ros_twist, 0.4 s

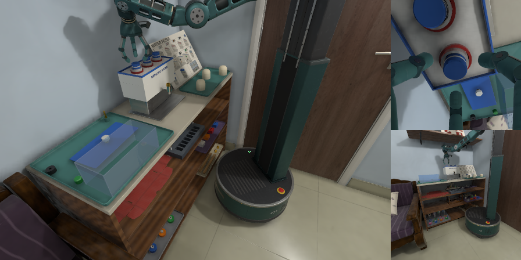R 634 -201 1068, 0 -1 -100, 4 100 -1, 65, tips 0 -41 152, 35 20 153, -35 20 153. Base. Camera 677 782 1362, -25 -76 -61, -95 32 -2

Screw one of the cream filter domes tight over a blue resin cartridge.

twist: {linear: {x: -0.198, y: -0.040, z: -0.007}, angular: {x: -0.08, y: -0.03, z: 0.03}}
gripper: {position: 0.065}
thumb: {thumb_x: 0.000, thumb_y: 0.000, thumb_z: 0.000}
index: {index_x: 0.000, index_y: 0.000, index_z: 0.000}
middle: {middle_x: 0.000, middle_y: 0.000, middle_z: 0.000}
cmd_vel: {linear: {x: 0.000, y: 0.000}, angular: {z: 0.000}}
